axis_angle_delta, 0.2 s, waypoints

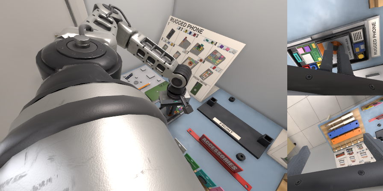R 273 -297 521, 0 0 -100, 0 100 0, 110. L 306 309 35, 0 0 -100, -95 31 0, 10. Base. Head 66 49. Camera 71 71 508, 26 60 -76, 92 -40 0

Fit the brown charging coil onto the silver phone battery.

right position: 0.0 0.0 0.0
left position: 0.0 0.0 0.5; rotation: -0.98 -0.21 -0.08 0.1; gripper: 1.0
head: -0.2 0.0
